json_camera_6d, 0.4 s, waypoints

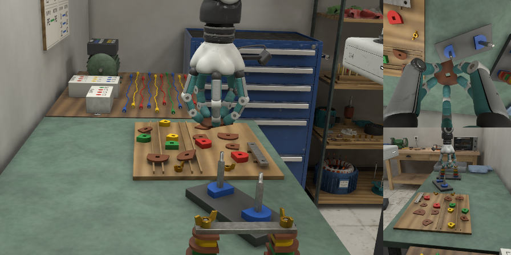R 46 -24 935, -4 95 31, -64 22 -74, 43, tips 0 -31 145, 28 -5 145, 20 20 145, -19 23 146, -28 -10 146. Base. Camera 451, 4 -95 -31
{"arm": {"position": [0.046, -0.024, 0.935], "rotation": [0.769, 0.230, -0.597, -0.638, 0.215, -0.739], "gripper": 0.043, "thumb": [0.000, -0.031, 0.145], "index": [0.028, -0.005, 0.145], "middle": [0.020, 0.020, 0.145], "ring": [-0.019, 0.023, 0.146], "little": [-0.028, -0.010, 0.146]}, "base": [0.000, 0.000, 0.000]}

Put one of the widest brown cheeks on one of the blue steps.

{"arm": {"position": [0.044, -0.021, 0.926], "rotation": [0.773, 0.225, -0.593, -0.633, 0.212, -0.745], "gripper": 0.029, "thumb": [0.000, -0.024, 0.143], "index": [0.017, -0.006, 0.141], "middle": [0.009, 0.013, 0.140], "ring": [-0.010, 0.014, 0.141], "little": [-0.015, -0.005, 0.141]}, "base": [0.000, 0.000, 0.000]}
